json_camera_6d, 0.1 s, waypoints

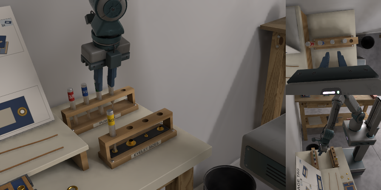R -99 -30 792, -10 77 63, 79 -32 52, 26. Camera 448, -6 -89 -45
{"arm": {"position": [-0.099, -0.030, 0.792], "rotation": [-0.599, -0.555, 0.577, 0.794, -0.318, 0.518], "gripper": 0.026}}

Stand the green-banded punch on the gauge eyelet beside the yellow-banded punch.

{"arm": {"position": [-0.101, -0.030, 0.798], "rotation": [-0.599, -0.562, 0.571, 0.793, -0.319, 0.518], "gripper": 0.026}}
